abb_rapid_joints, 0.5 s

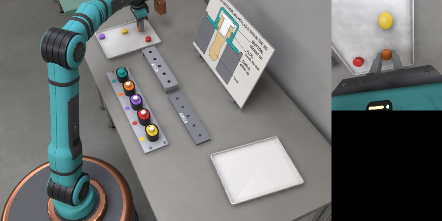R joints -60 17 88 0 75 45, 438 664 871, 0 0 -100, -27 96 0, 27. Camera 407 -778 2003, 6 63 -78, 99 -13 -4
MoveAbsJ [-60.5,17.1,87.7,-0.3,74.9,44.6], vmax, fine, tool0;
g_MoveTo 26.9;

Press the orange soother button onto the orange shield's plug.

MoveAbsJ [-59.8,13.3,85.8,-0.3,80.6,43.9], vmax, fine, tool0;
g_MoveTo 0.0;
